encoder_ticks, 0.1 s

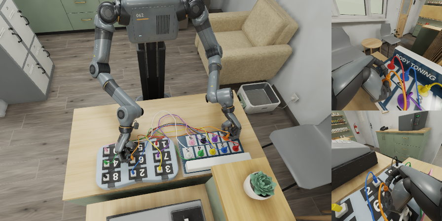R joints 26 26 -33 82 -4 -60 120, 714 -198 94, 53 41 -75, 49 -86 -12, 0, tips 16 34 107, 25 56 110, 6 45 63, -14 43 56. L joints 15 32 -21 89 5 -54 105, 680 301 85, 49 -44 -75, -53 -83 14, 1, tips 17 -33 107, 25 -56 109, 6 -45 63, -14 -43 56. Torso joints 768. Base. Camera 1006 -110 945, -53 12 -84, 18 98 3
2345,2343,1668,2978,2006,1362,3418,0,16,34,107,25,56,110,6,45,63,-14,43,56,2219,2416,1809,3061,2110,1437,3244,1,17,-33,107,25,-56,109,6,-45,63,-14,-43,56,768,0,0,2048

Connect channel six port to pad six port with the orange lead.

2346,2341,1667,2972,2006,1365,3419,0,21,52,97,24,38,97,6,45,63,-13,43,56,2221,2415,1806,3055,2108,1436,3243,0,21,-50,99,24,-40,98,6,-45,63,-13,-43,56,768,0,0,2048
